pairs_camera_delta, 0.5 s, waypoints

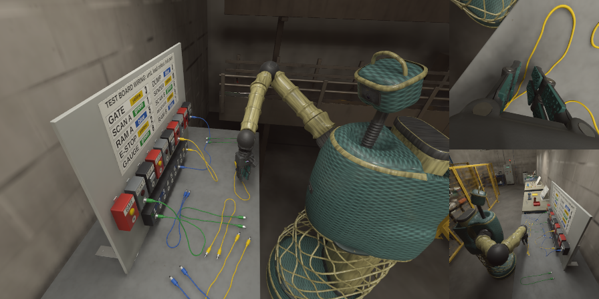R 96 138 1159, -2 81 58, -93 21 -32, 24. Base. Camera 831, 2 -81 -58

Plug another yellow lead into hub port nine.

position x=-3 y=+25 z=+17 rotation rx=+0.0 ry=-1.9 rz=-1.2 grip=-7 | base forward=+0 left=+0 turn_left=+0.0
